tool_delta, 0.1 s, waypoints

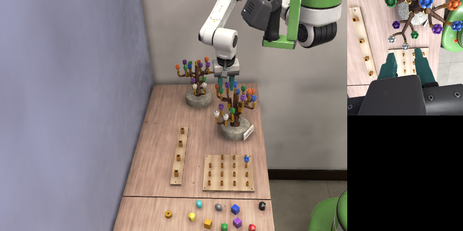R 130 847 1289, 0 99 12, 100 0 1, 33. Base. Camera 1149, -6 60 80, 100 10 0

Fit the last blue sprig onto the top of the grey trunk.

R416527537505503465500 B500500500
